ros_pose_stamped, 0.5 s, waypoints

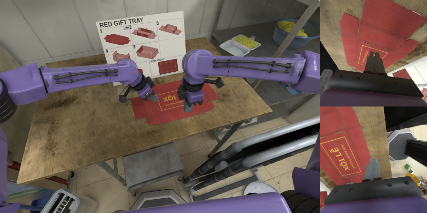R 445 -152 98, -5 -1 -100, -99 -12 5, 0. L 547 -27 57, 12 -44 -89, 94 33 -4, 4. Base. Head -6 54. Camera 123 -7 573, 58 -6 -81, -11 -99 0
right_pose: {position: {x: 0.4446, y: -0.1522, z: 0.0978}, orientation: {x: 0.748, y: -0.663, z: -0.015, w: 0.019}}
right_gripper: {position: 0.0000}
left_pose: {position: {x: 0.5467, y: -0.0268, z: 0.0568}, orientation: {x: 0.561, y: 0.795, z: -0.150, w: 0.179}}
left_gripper: {position: 0.0041}
base: {forward: 0.0000, left: 0.0000, turn_left: 0.000}
head: {pan: -0.108, tilt: 0.943}

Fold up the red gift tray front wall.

right_pose: {position: {x: 0.4429, y: -0.1470, z: 0.0380}, orientation: {x: 0.771, y: -0.637, z: -0.014, w: 0.019}}
left_pose: {position: {x: 0.5559, y: -0.0405, z: 0.0411}, orientation: {x: 0.613, y: 0.746, z: -0.165, w: 0.199}}
left_gripper: {position: 0.0000}
head: {pan: -0.110, tilt: 0.942}
